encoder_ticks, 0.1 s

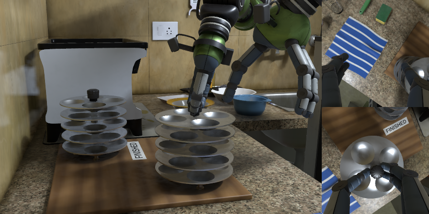R joints -50 25 74 -5 -67 164, 486 190 1031, 11 -27 -96, -48 -86 19, 20, tips 0 -18 144, 12 19 146, -12 19 146. L joints 36 -5 117 43 -99 83, 453 391 1078, 31 15 -94, 42 -91 -1, 120, tips 0 69 145, 12 -68 147, -12 -68 147. Torso joints 828. Camera 768 872 1188, -28 -93 -22, -96 29 0
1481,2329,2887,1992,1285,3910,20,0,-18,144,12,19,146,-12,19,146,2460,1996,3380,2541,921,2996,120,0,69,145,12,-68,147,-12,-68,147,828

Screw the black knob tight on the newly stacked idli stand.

1477,2332,2875,1970,1288,3951,5,0,-5,139,12,9,142,-12,9,142,2461,1996,3380,2541,920,2996,120,0,69,146,12,-68,147,-12,-68,147,828
